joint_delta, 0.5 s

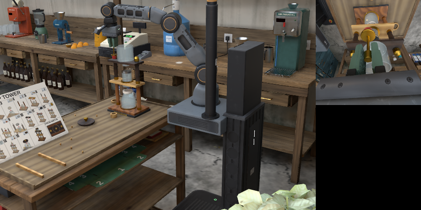R joints -24 28 56 -5 97 107, 528 188 441, 1 -10 -100, 99 11 0, 15. Torso joints 575. Base. Camera -890 1695 833, 56 -75 -34, -81 -59 -4

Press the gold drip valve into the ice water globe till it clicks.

R592517345495626384486 B500500500
